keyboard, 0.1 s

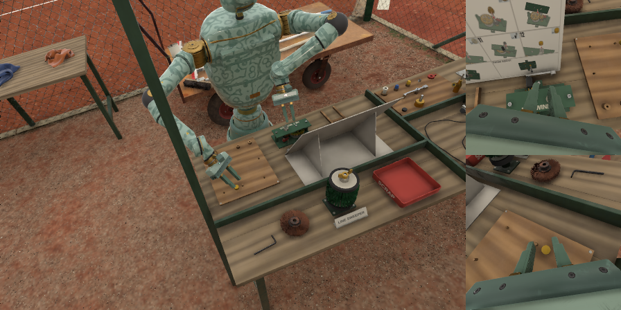R -135 978 746, 58 74 -34, -51 0 -86, 34. L 124 903 1009, 14 80 -59, -99 16 -2, 19. Base. Camera 1025, -11 73 67, 99 15 0

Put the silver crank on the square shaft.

L> d3 r1 s2 i1 e3 l1
